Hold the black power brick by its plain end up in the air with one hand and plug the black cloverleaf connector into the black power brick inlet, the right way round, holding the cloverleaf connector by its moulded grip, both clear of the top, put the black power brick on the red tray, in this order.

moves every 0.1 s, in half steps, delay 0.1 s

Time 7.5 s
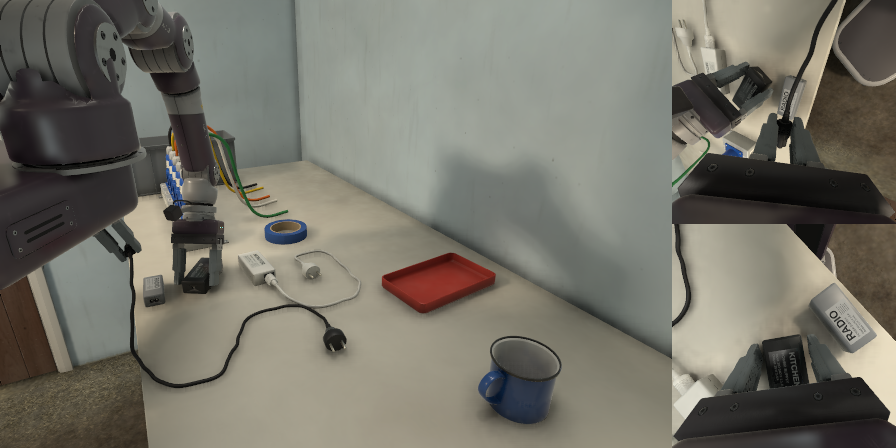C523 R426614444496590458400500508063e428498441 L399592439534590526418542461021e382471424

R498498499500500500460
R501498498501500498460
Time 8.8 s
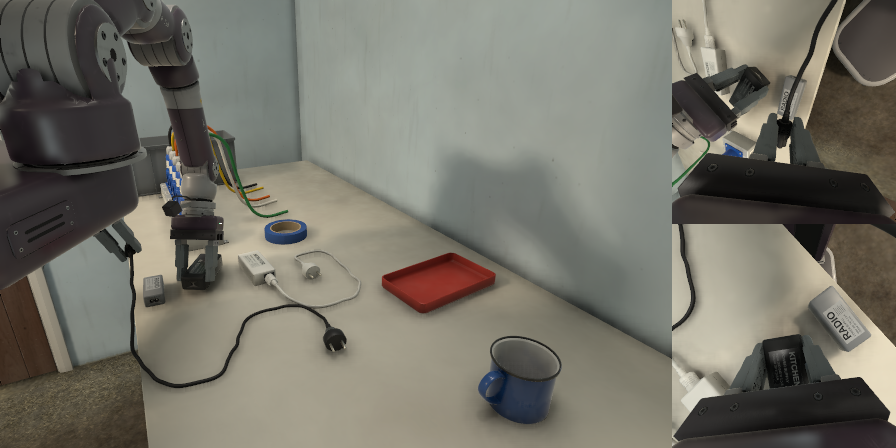C523 R426611444497591458400500508050e428495441 L399592439534591526418542461021e382471424

R511448499509484505500
R518468502515476507500
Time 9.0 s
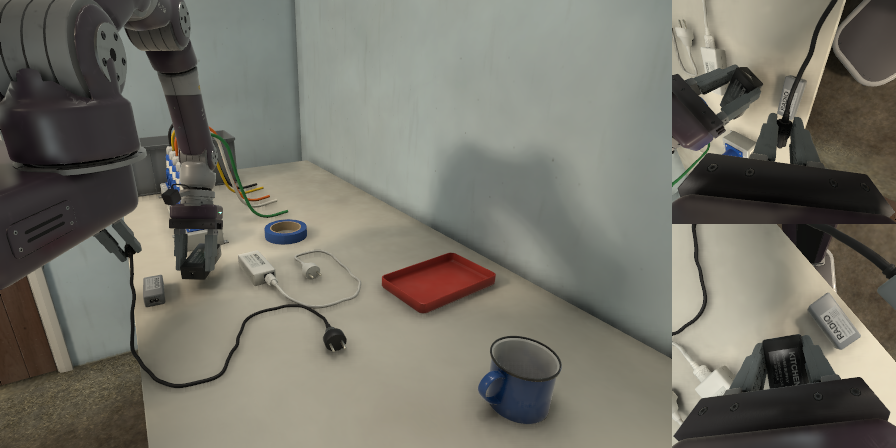C523 R427605444497591460400499505050e429488439 L399592439534591526418542461021e382471424

R522482503518472508500 L505496497501500496500
R522488503518470508500 L515492494501502490500
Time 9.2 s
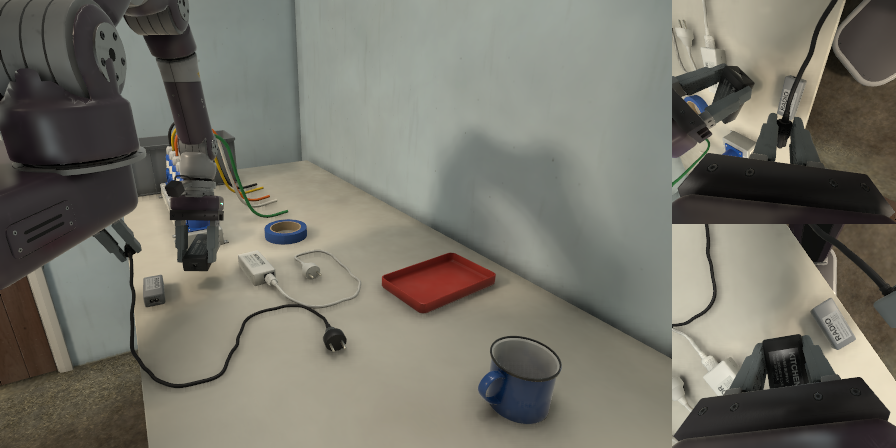C523 R429601444497593465400496496050e430483438 L399592439534590526418542461021e382471424

R520488504518468508500 L526486492500506481500
R520488503517468506500 L533482490498506474500
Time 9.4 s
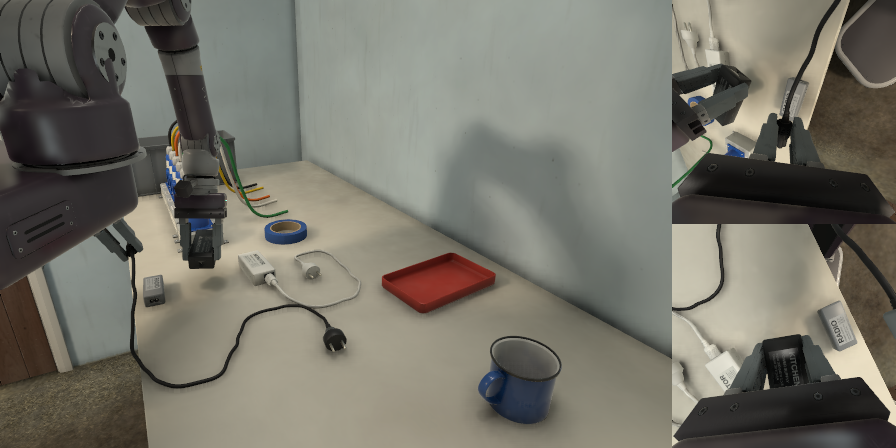C523 R431600445498596471402493484050e431480436 L401591438537589526419545462021e382471424

R520490503518468504500 L537482489497506472500
R520490503518468504500 L537482489496506469500
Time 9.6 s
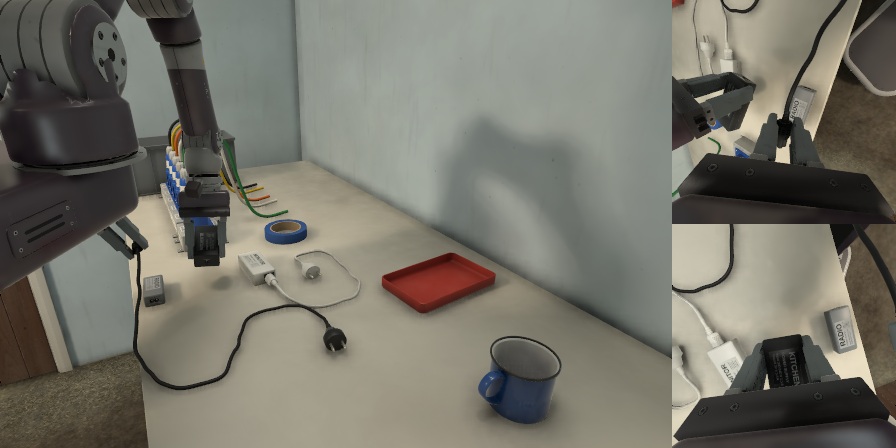C523 R433599445498597477405492471050e433477434 L405590438545586525422552464021e381471424

R522490503518468504500 L538480487494506468500
R520490503518468504500 L536478487491504470500
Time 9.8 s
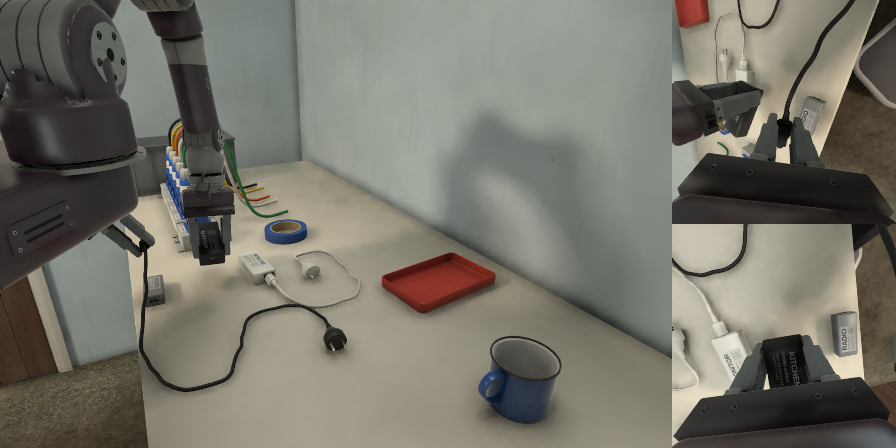C523 R436598446499599484409492459050e435475433 L409588437555580523428559464021e380472425

R520490503516466501500 L534480488491504470500
R520488503517466499500 L534480488491506470500
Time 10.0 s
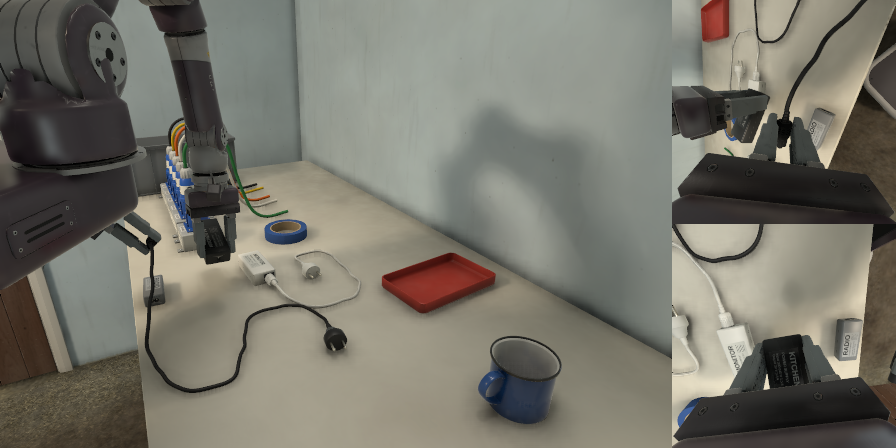C523 R438598446499599490415494448050e436473431 L413586435564575520434566464021e380474427

R520490503518468497500 L532480487489506469500
R522490503518468496500 L529482489489506469500
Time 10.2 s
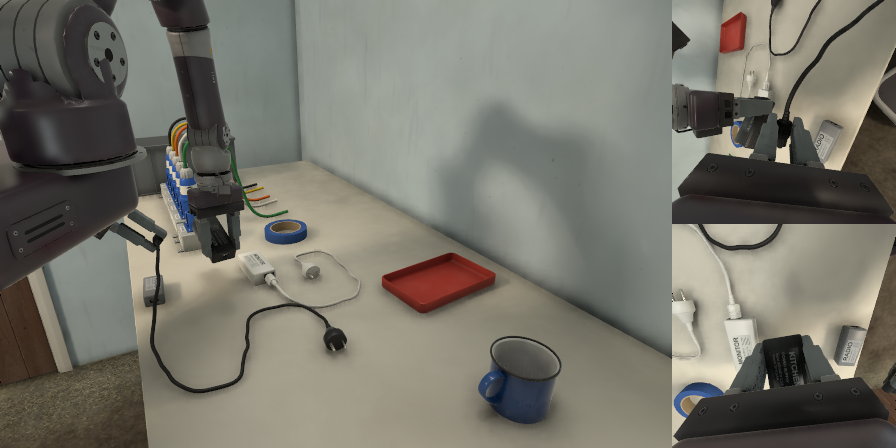C523 R441597447500600496423497436050e438472430 L417584434572568516441572463021e379476428

R522490503516468495500 L529482489489506471500
R522490503517468493500 L529480489489506471500
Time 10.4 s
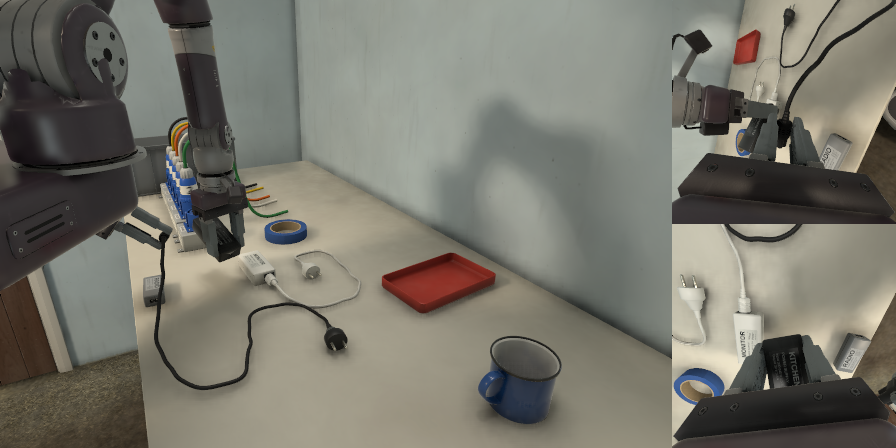C523 R443596447501600503431503427050e440471428 L421582433579560512448576461021e379479430

R522490503518470491500 L527480488488508473500
R523488501516470489500 L525482487488510473500
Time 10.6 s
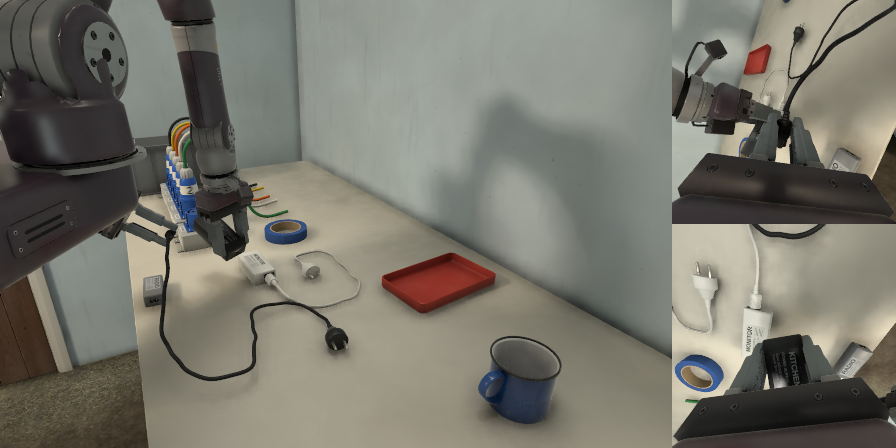C523 R446595448502599510441509419050e441470425 L424580432585551508456580459021e378482431

R523486501517470487500 L525482487489510471500
R525488502519470487500 L525480489488510473500
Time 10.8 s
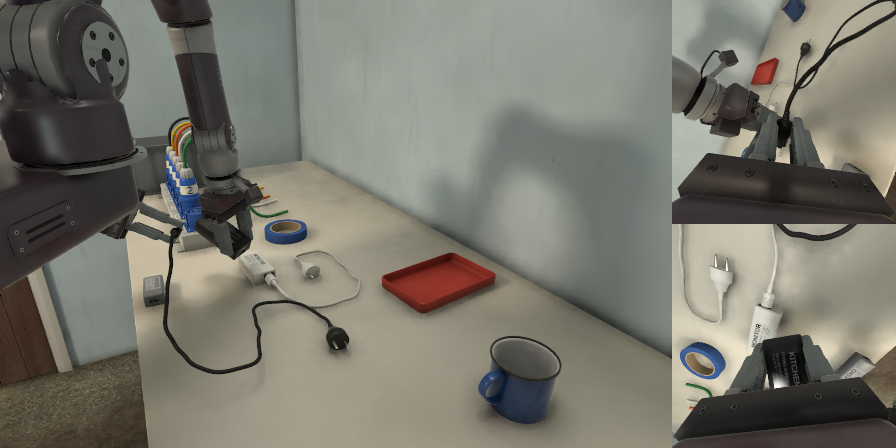C523 R449594448505598517452517414050e440471416 L428578431590543502462582457021e378485433

R528490503520472490500 L524480491488512473500
R530490504521474492500 L524482491488512473500
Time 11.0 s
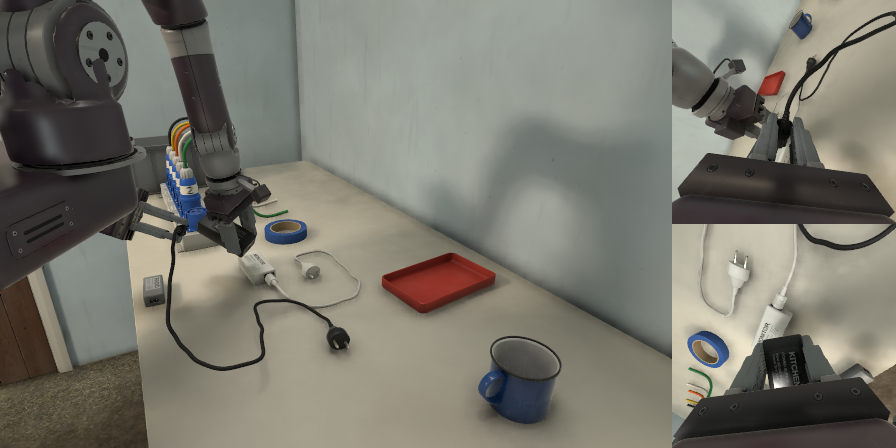C523 R451593449507597525463525410050e440473409 L431576430594534497469583454021e378488434

R530488506527478496500e532498487 L523482489490514473500
R528488505530484504500 L519482487491516476500
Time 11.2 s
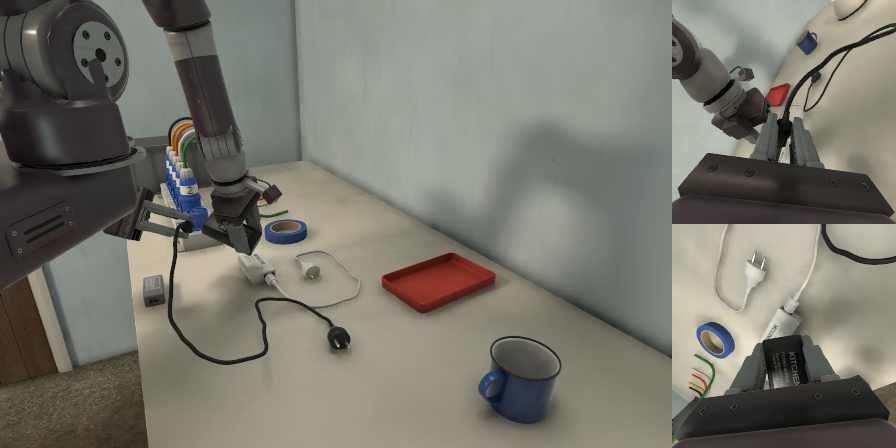C523 R455593450507594533474534410050e442474405 L434574429597524491475584452021e379492435

R526488504530488510500 L519484487491516476500
R522490503530490516500 L518484489491518476500
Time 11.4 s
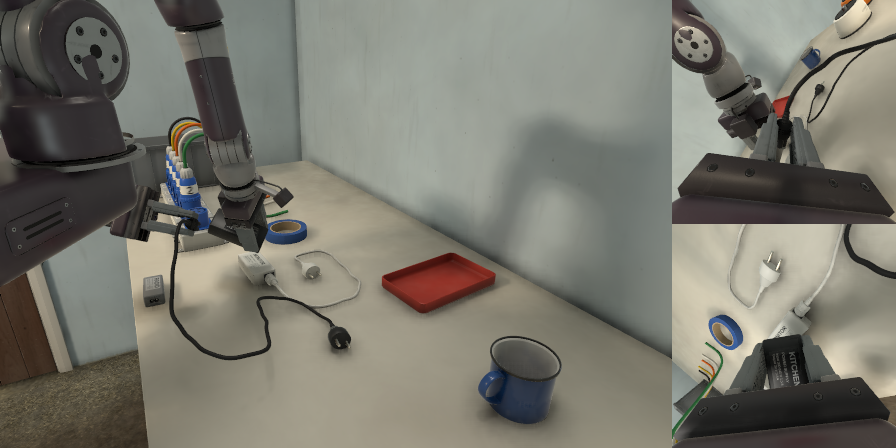C523 R458591451503590544479544413050e447473405 L436572428598514485480585451021e379496436

R518490504531490521500 L516482489494520475500
R516490503528490522500 L516482489496520475500
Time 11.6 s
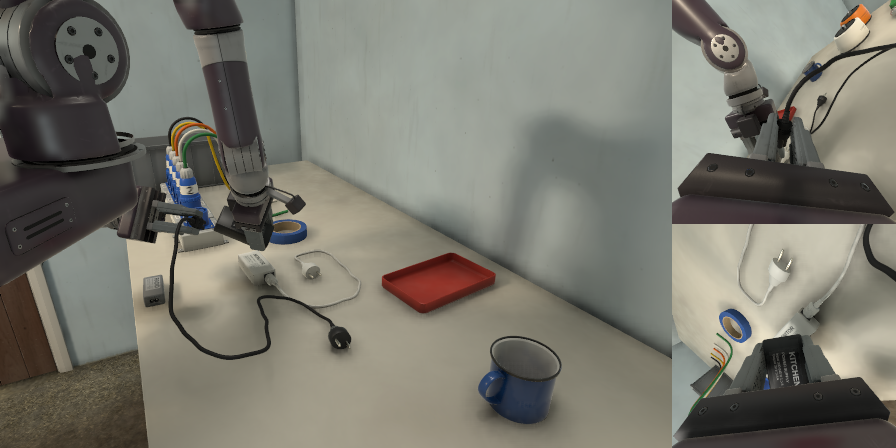C523 R461590451496584554480552417050e454474405 L439571427597505478484585449021e380500437

R514490503527488520500e573528497 L515484488497520478500
R514490503528484518500e573534497 L513484487496520480500
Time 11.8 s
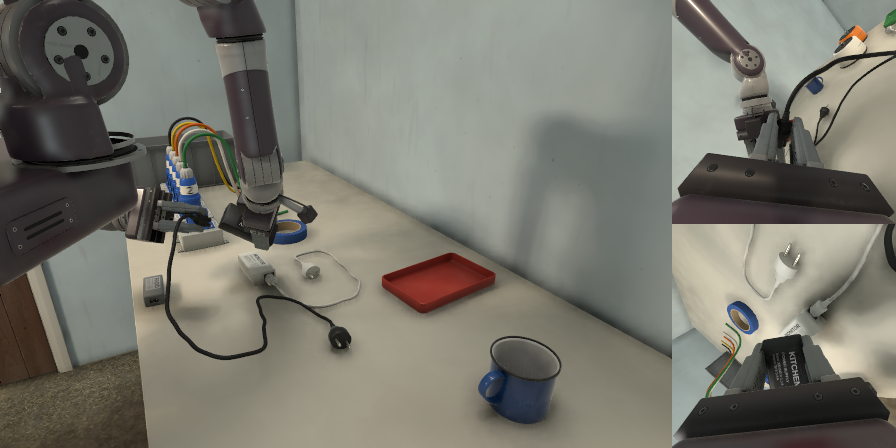C523 R463590452486577563478560423050e461477404 L441569426595496470488585449021e381504437

R512490502528482516500 L512484489499520478500
R511490499530480512500 L512486489501522479500
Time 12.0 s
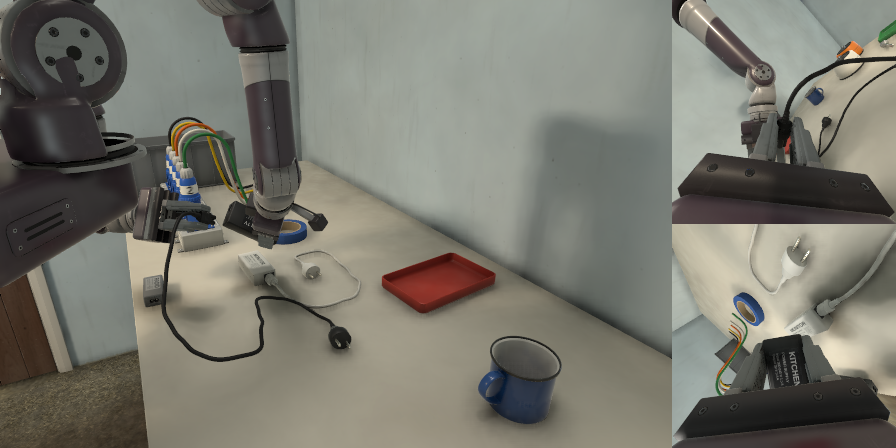C523 R464589452477568569478566428050e469481404 L442568425592488463490585449021e382507437

R511490499529478508500 L511490493501520484500
R511492499527476503500 L513498500503516486500
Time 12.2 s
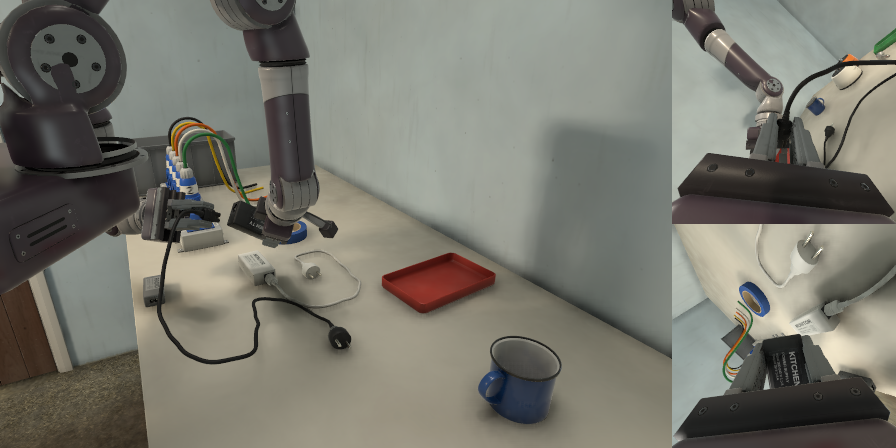C523 R466588453469559574480573434050e475485402 L444566424587481455493586450021e383511437

R509492499525476500500 L517504512501508492500
R507492498523476499500 L518510521499502496500
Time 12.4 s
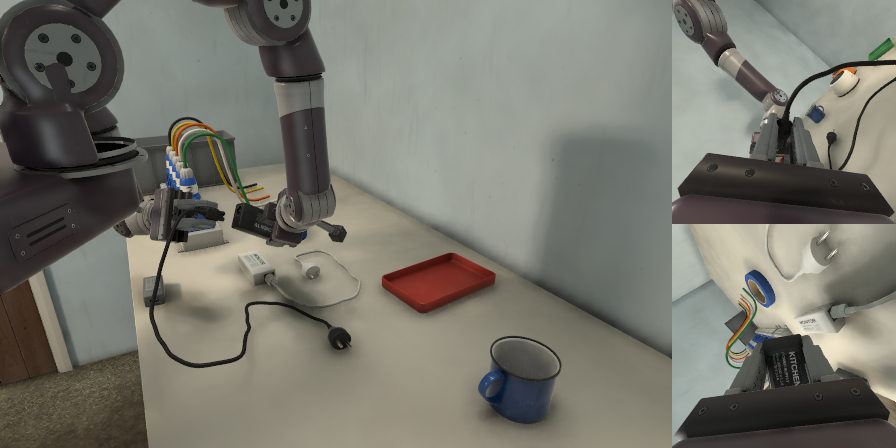C523 R467587453461551577485579440050e479490400 L446566424583477449494587451021e383514437

R505494497518482497500 L513508519
R503496499511488497500 L507506511
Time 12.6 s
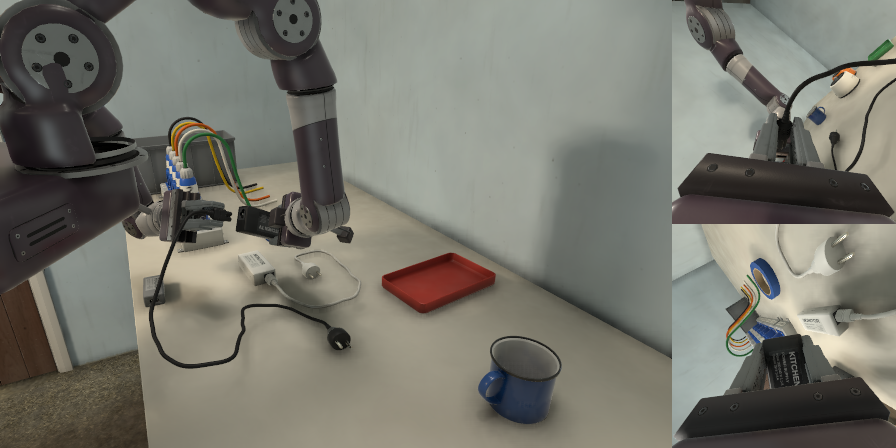C523 R468586453454544577491584447050e482494399 L448567426582476448495587451021e384518437

L503502505
hold
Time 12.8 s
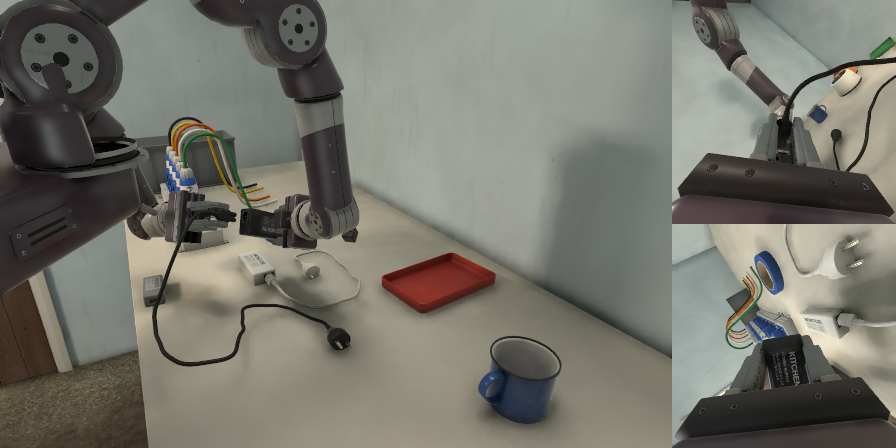C523 R469586453450540577494587451050e483496399 L449568427582475448495587451021e384520437

R497496497500500500500
hold
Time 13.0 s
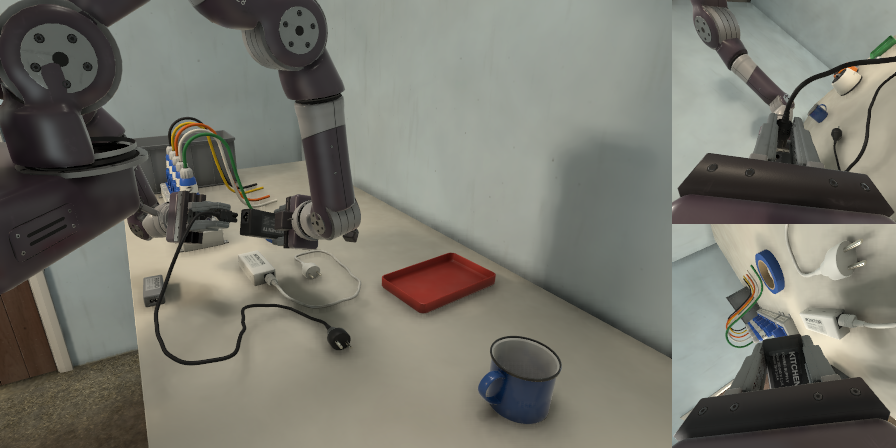C523 R469586453450540577494587451050e483496399 L450568428582475449495587451021e384520437

hold
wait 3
L504500508
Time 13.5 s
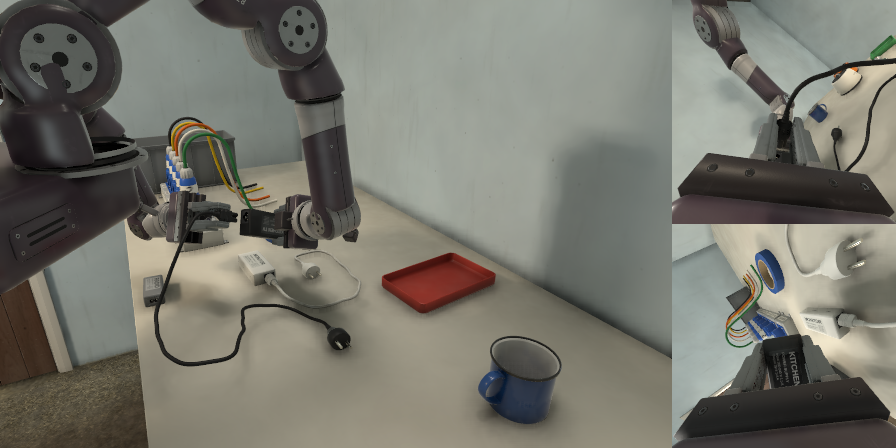C523 R469586453450540577495587451050e483496399 L450568428582476449495587451021e384520437

L509502516
L510502514
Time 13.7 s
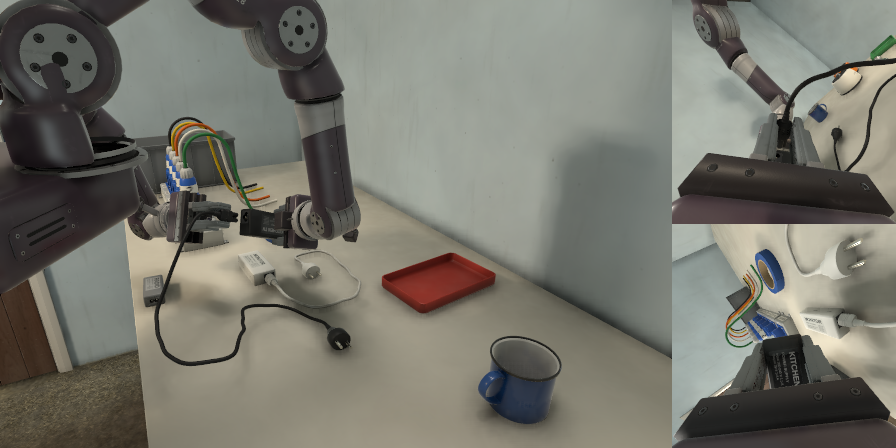C523 R469586453450540577495587451050e483496399 L450568429582475448495587451021e384521437

L506500508
L501498503
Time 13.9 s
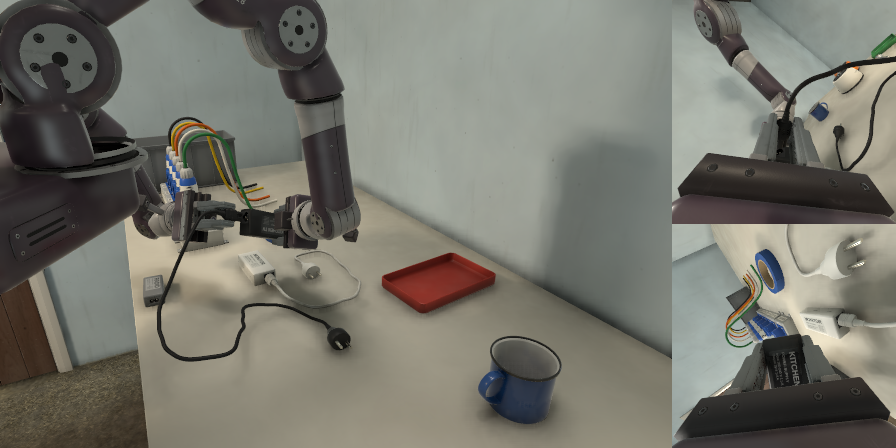C523 R469586453450540577495587451050e483496399 L452569431582475448495587451021e384522437

L499498502
hold
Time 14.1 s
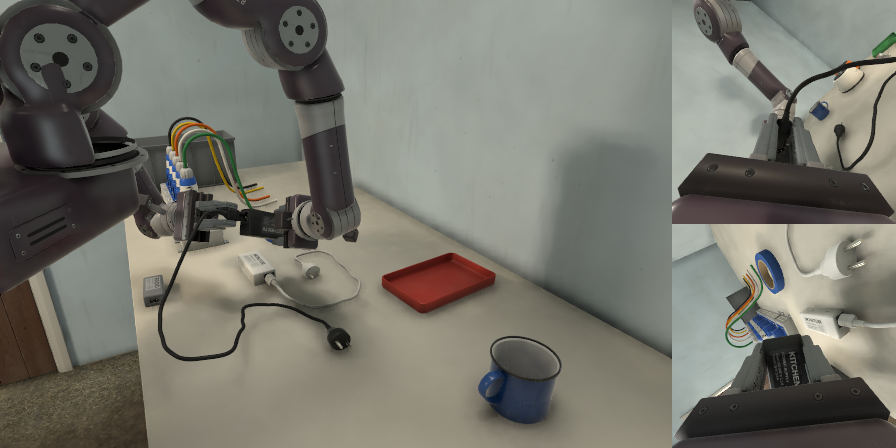C523 R469586453450540577495587451050e483496399 L452569431582475448495587451021e384522437

hold
hold
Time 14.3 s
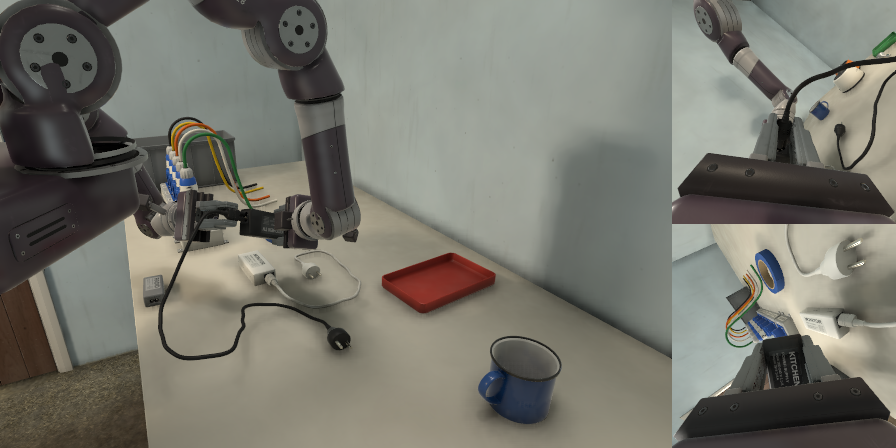C523 R469586453450540577495587451050e483496399 L452569431582476449495587451021e384523437

hold
L500498500
L503500503
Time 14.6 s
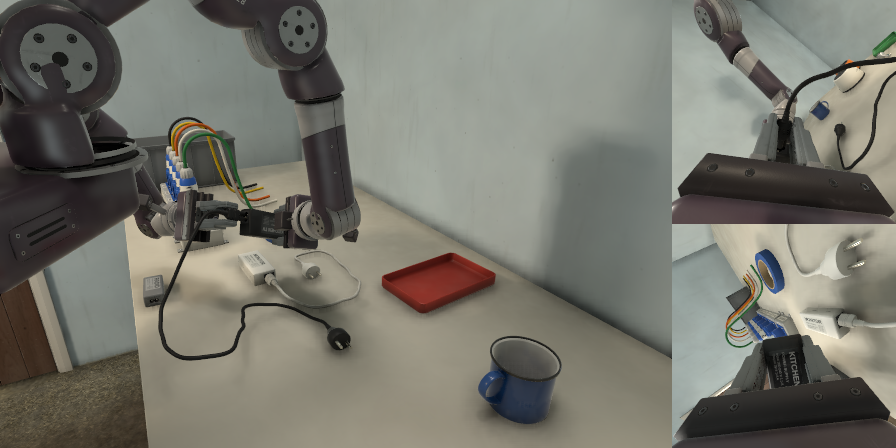C523 R469586453450540577495587451050e483496399 L452569431582476449495587451021e384523437

L504502506
L503502505
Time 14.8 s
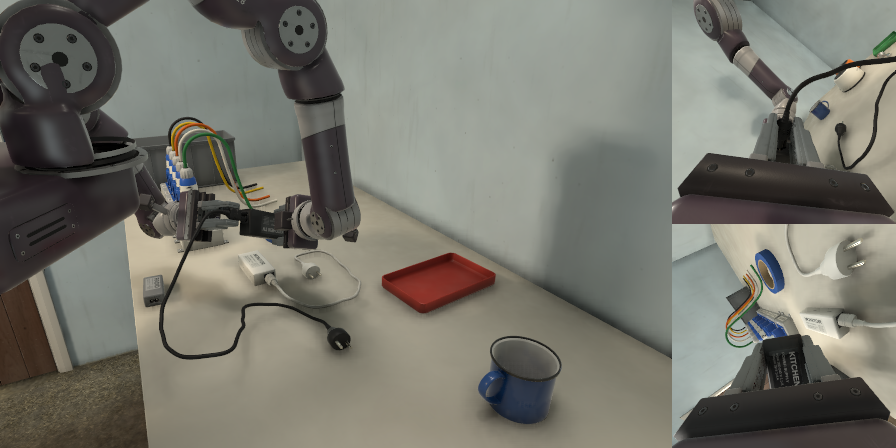C523 R469586453450540577495587451050e483496399 L453569432582475448495587451021e384523437

L504502506
L508504509
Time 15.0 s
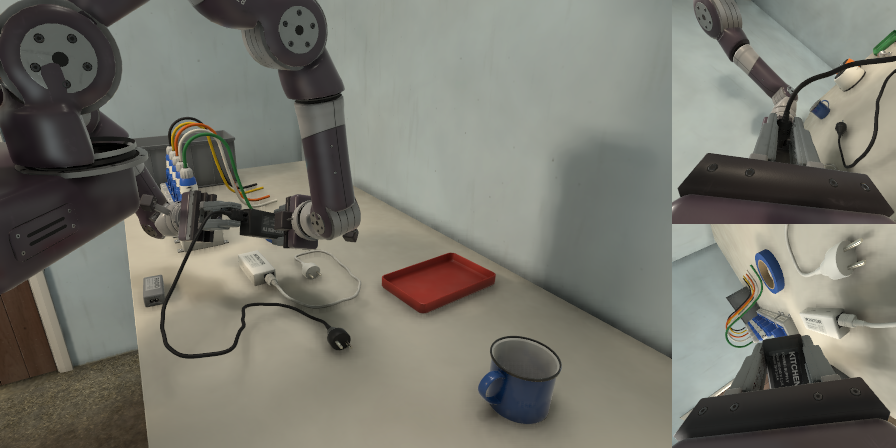C523 R469586453450540577494587451050e483496399 L454570433582476448495587451021e384525437

L509506511
L512508515
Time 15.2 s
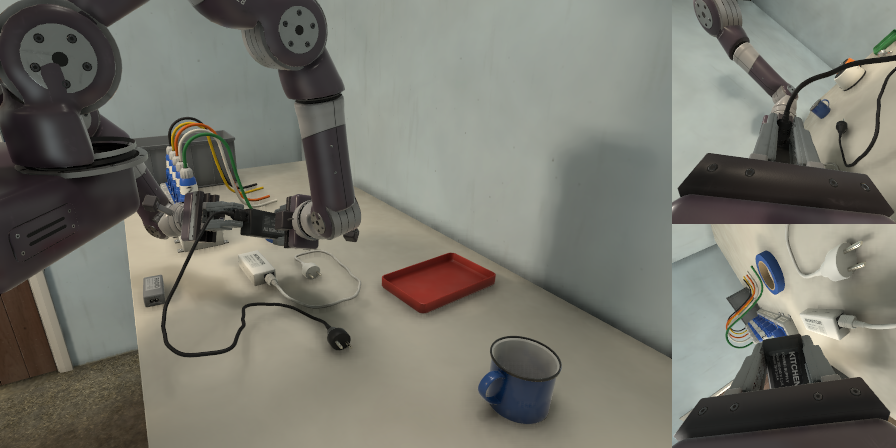C523 R469586453450540577495587451050e483496399 L455571434582475448495587451021e383526437

L513508517
L513510517
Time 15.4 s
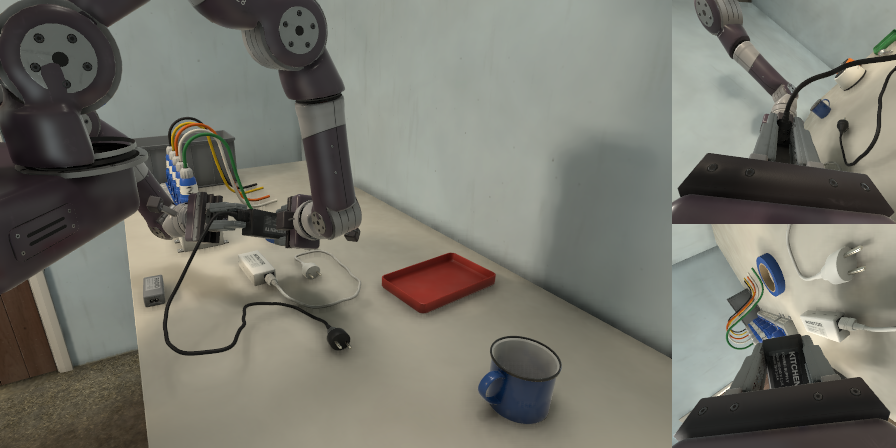C523 R470587453451541577495587451050e483496399 L455571435581474447495587451021e383529436

L510508514
L506504508
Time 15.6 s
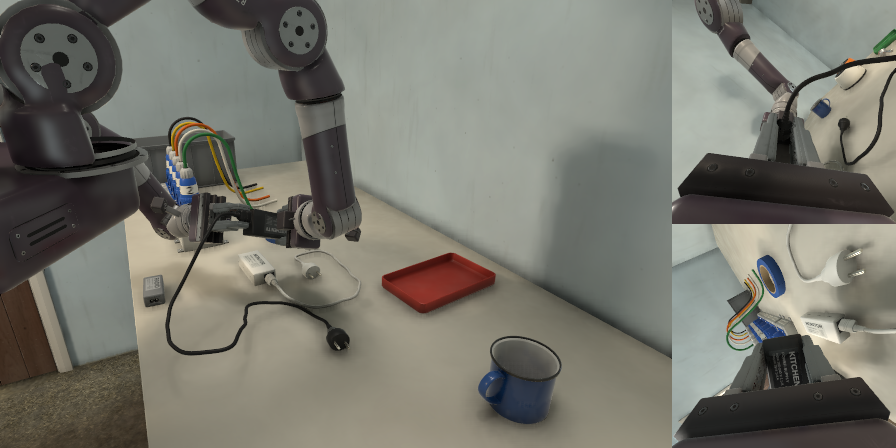C523 R470587454452541577495587451050e483496399 L456572436580474447495587451021e383532436

R485492489 L500498500
L494494492
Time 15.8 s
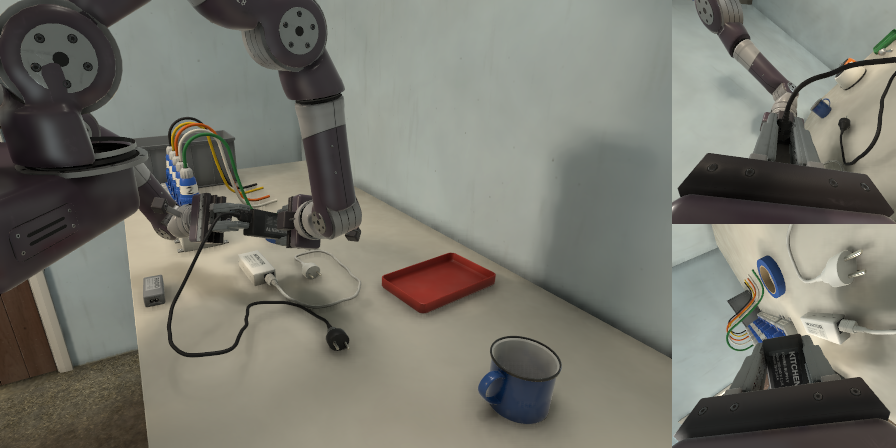C523 R470587454452541577495587451050e483496399 L456572436581474447495587451021e383532436

L492492491
L491492491
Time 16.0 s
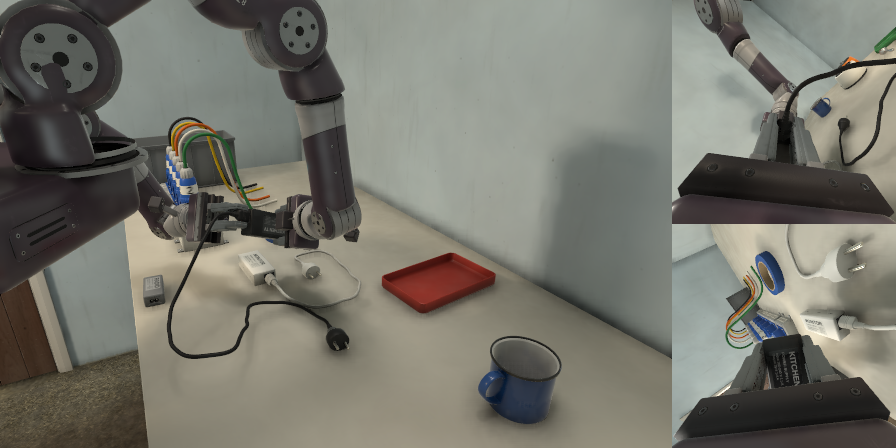C523 R469586453450540577494587451050e483496399 L456571435582475448495587451021e383529436

hold
L495496496
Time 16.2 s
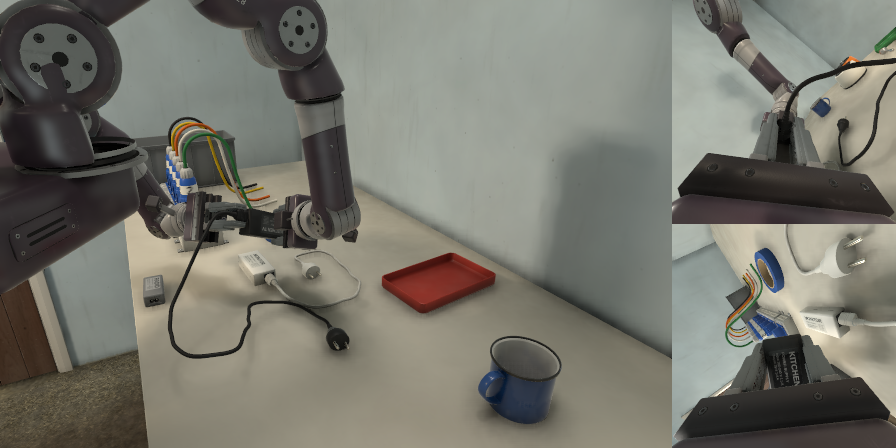C523 R468586453449540576494587451050e483496399 L455571435582476449495587451021e383527437

hold
hold
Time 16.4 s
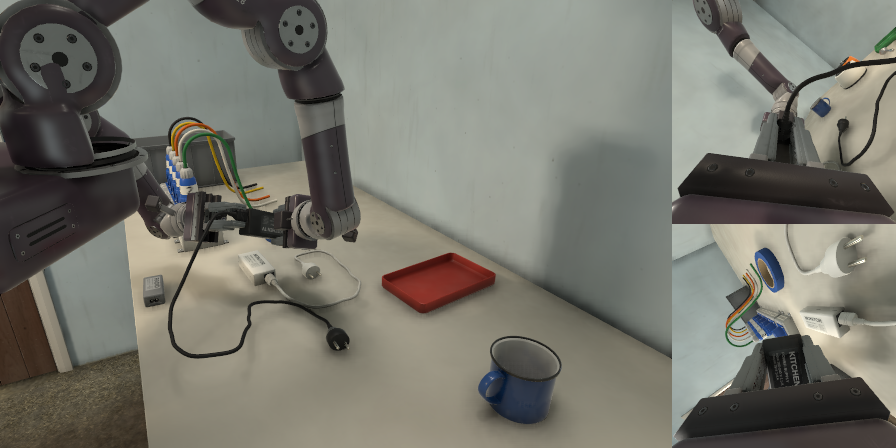C523 R468586453449540576494587451050e483496399 L455571435582476449495587451021e383527437

hold
hold
L498498499
